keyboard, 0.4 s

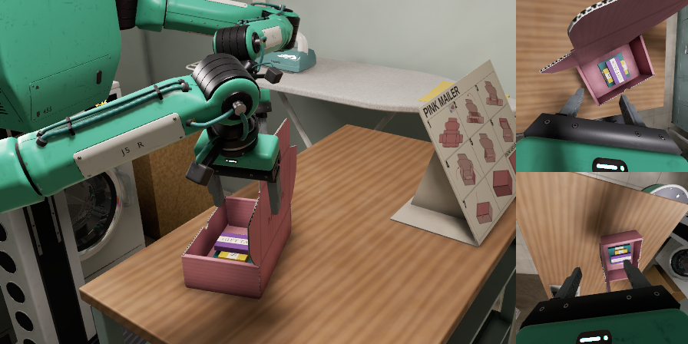R -36 404 722, 7 95 31, -96 -2 29, 80. L -44 441 995, 4 95 -30, -80 -15 -59, 68. Base. Camera 633, -2 44 90, 100 5 0

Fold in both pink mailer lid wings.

L> d14 r19 w33 k7 e14 l4
